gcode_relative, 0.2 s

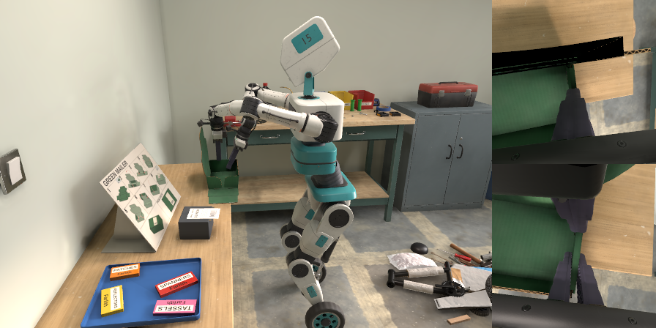R 454 -119 33, 43 1 -90, 3 -100 0, 9. L 504 -114 83, 1 -16 -99, 5 -99 16, 0. Base. Camera 399 1593 698, -2 -93 -36, -100 3 -3

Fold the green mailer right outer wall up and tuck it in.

T1 G91 G1 X0.6 Y-0.6 Z2.5 A0.0 B-0.3 C-0.4 S0.0
T2 G91 G1 X-0.2 Y-1.3 Z16.4 A0.3 B0.0 C-0.7 S0.0
